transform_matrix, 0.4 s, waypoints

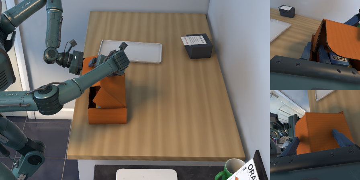R 526 23 180, -31 67 -67, 91 0 -42, 104. L 500 108 122, 95 -2 -31, -3 -100 -1, 24. Base. Camera 558 -1332 1187, 6 77 -64, 100 -5 3
right matrix: 0.284 0.908 -0.307 0.526 0.740 -0.004 0.672 0.023 0.610 -0.418 -0.674 0.180; gripper: 0.104
left matrix: 0.306 -0.026 0.952 0.500 -0.016 -1.000 -0.023 0.108 0.952 -0.008 -0.306 0.122; gripper: 0.024
base: 0.000 0.000 0.000

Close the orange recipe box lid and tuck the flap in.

right matrix: 0.283 0.909 -0.306 0.526 0.741 -0.004 0.672 0.025 0.609 -0.417 -0.675 0.180
left matrix: 0.537 -0.138 0.832 0.452 -0.073 -0.990 -0.117 0.131 0.840 0.002 -0.542 0.142; gripper: 0.026
